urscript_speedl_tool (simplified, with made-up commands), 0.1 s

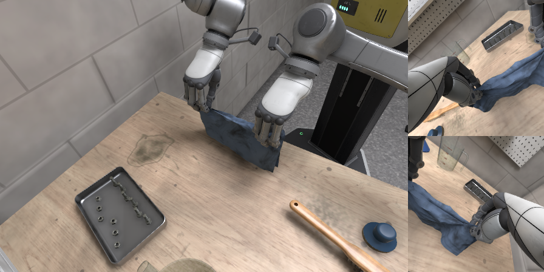R -35 424 488, -4 100 -4, -65 -5 -76, 0, tips 18 46 132, 25 61 135, 6 61 134, -11 58 131. L 104 423 366, -3 100 -5, 65 6 75, 0, tips 18 -46 132, 24 -61 135, 6 -60 134, -12 -57 131. Camera 1450, -7 74 66, 100 10 0

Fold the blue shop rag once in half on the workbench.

right: speedl(in_tool([0.000, 0.132, 0.120, 0.00, 0.00, 0.00]), a=5)
right: rq_move(254)
right: set_thumb([0.000, 0.000, 0.000])
right: set_index([0.000, 0.000, 0.000])
right: set_middle([0.000, 0.000, 0.000])
right: set_ring([0.000, 0.000, 0.000])
left: speedl(in_tool([0.000, -0.128, 0.120, 0.00, 0.00, 0.00]), a=5)
left: rq_move(254)
left: set_thumb([0.000, 0.000, 0.000])
left: set_index([0.000, 0.000, 0.000])
left: set_middle([0.000, 0.000, 0.000])
left: set_ring([0.000, 0.000, 0.000])
